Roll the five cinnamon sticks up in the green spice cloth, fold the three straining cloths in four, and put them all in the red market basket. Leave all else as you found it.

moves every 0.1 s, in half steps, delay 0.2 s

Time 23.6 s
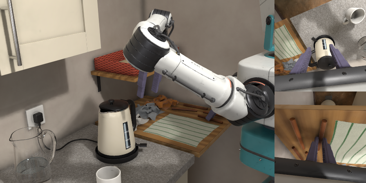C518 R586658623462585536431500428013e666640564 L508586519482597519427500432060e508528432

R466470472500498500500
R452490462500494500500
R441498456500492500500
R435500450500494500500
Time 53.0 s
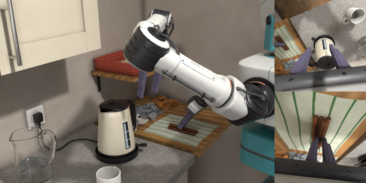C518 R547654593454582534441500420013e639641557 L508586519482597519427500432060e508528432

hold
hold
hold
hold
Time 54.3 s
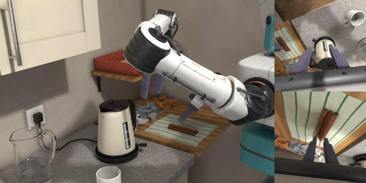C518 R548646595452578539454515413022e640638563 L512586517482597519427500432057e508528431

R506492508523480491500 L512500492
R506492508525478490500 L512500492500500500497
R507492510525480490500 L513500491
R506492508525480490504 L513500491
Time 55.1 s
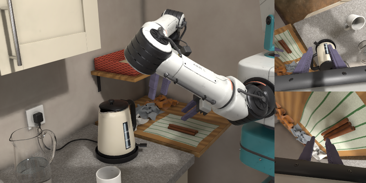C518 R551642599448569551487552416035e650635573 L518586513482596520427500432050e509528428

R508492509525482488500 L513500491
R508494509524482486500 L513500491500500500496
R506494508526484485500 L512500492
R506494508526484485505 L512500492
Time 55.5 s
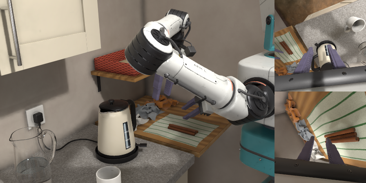C518 R552641601447563557504569427039e654632577 L521586511482596519427500432047e509528427

R507494510526484485500 L513500491
R508494512526486485500 L513500491500500500497
R508494512526486482500 L513500491
R506496508525486483500 L512500492
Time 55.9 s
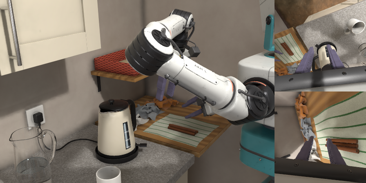C518 R554639602447558562522580444044e656629581 L523586509482596519427500432043e509528426

R503498505515492490500 L508500497
R501500502503498498503
hold
hold
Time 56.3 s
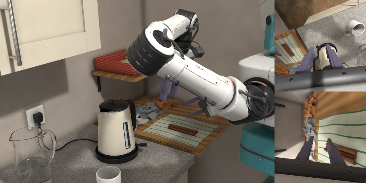C518 R555638604447553566535585461044e658626584 L526586508482596519427500432040e510528425

hold
hold
hold
R503498505512494492500
R507496507523490484503
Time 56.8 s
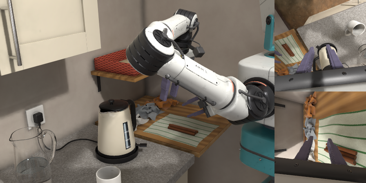C518 R555638604447553566535585460047e658626584 L526586508482596519427500432040e510528425

R510494510528488481500
R508494512527488479506
R508494512527488479500
R508496512526490478508
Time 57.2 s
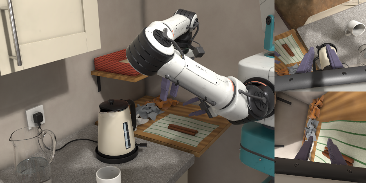C518 R557637606448548571547585478047e659624586 L526586508482596519427500432040e510528425

R508496512524490479500
R508498512524490479500
R510496510526492478500
R510496510526492478504
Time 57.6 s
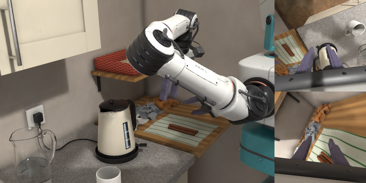C518 R558637609449542575562578498055e660621589 L526586508482596519427500432040e510528425

R507496510526492478500
R508496512525492476500
R511496512525494476500e496484512
R509496513526494475504e495484513
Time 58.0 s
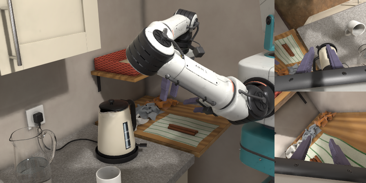C518 R560636611451535580574565517059e660618591 L526586508482596519427500432040e510528425

R508498512526494475500e494488509
R508496512524496474503
R511496512524496474500
R509496513524496474500
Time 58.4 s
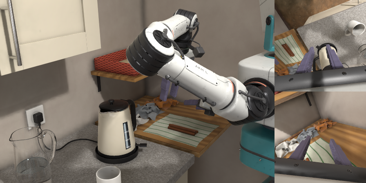C518 R562635614454528584584544531066e659615593 L526586508482596519427500432040e510528425

R511498512522498473500
R511498512524498471504
R508498512525498473500
R508498512522500475500
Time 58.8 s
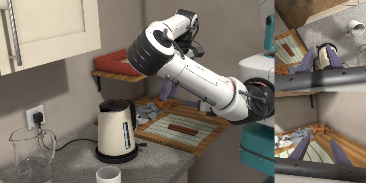C518 R565634616457522588590519539070e658613595 L526586508482596519427500432040e510528425

R505498507513500484500
hold
hold
hold
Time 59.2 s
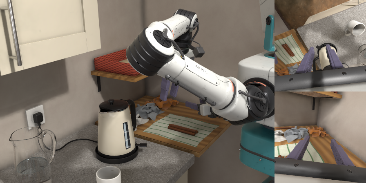C518 R566634618459517590591500541070e657612596 L526586508482596519427500432040e510528425

Re509514492
Re517532479
Re521540471
Re520540469
Re519540468
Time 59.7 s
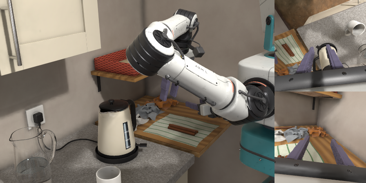C518 R566634618460517590591500541070e659615593 L526586508482596519427500432040e510528425

Re516536467
hold
R500500500
hold
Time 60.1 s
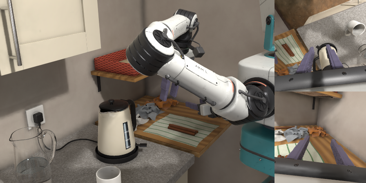C518 R566634618460517590591500541070e663624586 L526586508482596519427500432040e510528425

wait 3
B501500501
B503500502
B504500503
B505500503
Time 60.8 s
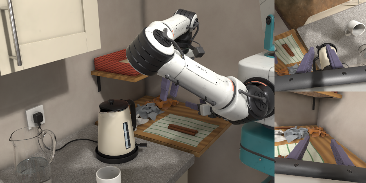C518 R566634618459517590591500541070e663624586 L526586508482596519427500431040e510528425

B506500504
B506500504
B507500505
B508500506
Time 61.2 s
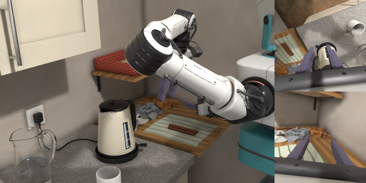C518 R563634619459517589591500542070e660624588 L524586508482596519428500431040e509528426

B509500506
B509500506
B509500507
B510500507
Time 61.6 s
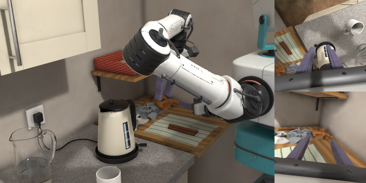C518 R558634621457517589590500544070e656624591 L521586509482596519429500430040e507528426

B510500507
B511500507
B511500508
B510500508
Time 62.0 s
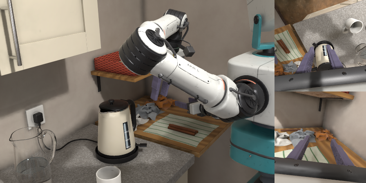C518 R552634623455517588589500545070e651624595 L518586510481596519431500428040e505528427

B510500507
B510500507
B510500507
B509500506
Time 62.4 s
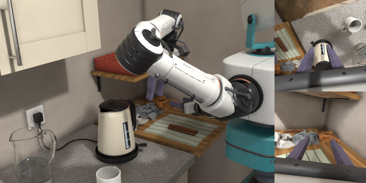C518 R546634624453517587588500548070e645624599 L514586511481596518432500426040e504528428

B509500506
B508501506
B507501505
B507500505
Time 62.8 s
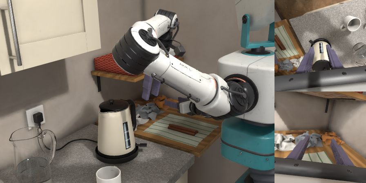C518 R540634626451517586587500549070e639624602 L510586512480596518434500425040e502528429

B506499504
L500500500 B505500503
B504500503
B503500503
